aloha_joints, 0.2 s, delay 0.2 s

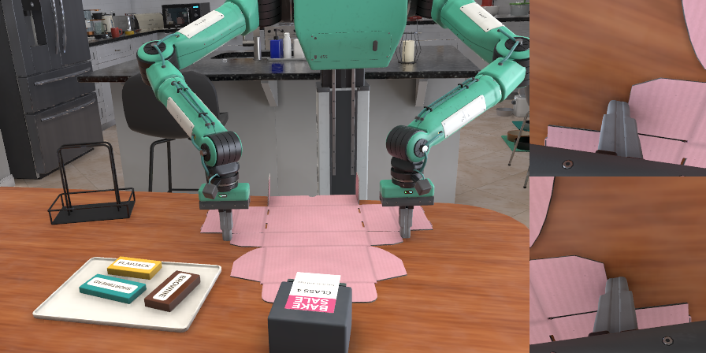R joints 63 45 -92 79 74 -66 39, 617 -331 12, 0 -1 -100, -1 -100 1, 0. L joints 67 19 -98 73 72 -70 58, 621 77 12, 0 1 -100, -2 -100 -1, 0. Torso joints 705. Base. Camera 1712 -164 542, -94 -6 -33, -5 100 -5
[1.167, 0.327, -1.707, 1.270, 1.257, -1.225, 1.013, 0.00, 1.106, 0.785, -1.609, 1.379, 1.287, -1.154, 0.672, 0.00, 0.705, 0.000, 0.000, 0.000]

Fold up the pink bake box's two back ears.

[1.192, 0.335, -1.689, 1.317, 1.266, -1.261, 1.036, 0.00, 1.103, 0.783, -1.609, 1.383, 1.286, -1.147, 0.678, 0.00, 0.705, 0.000, 0.000, 0.000]
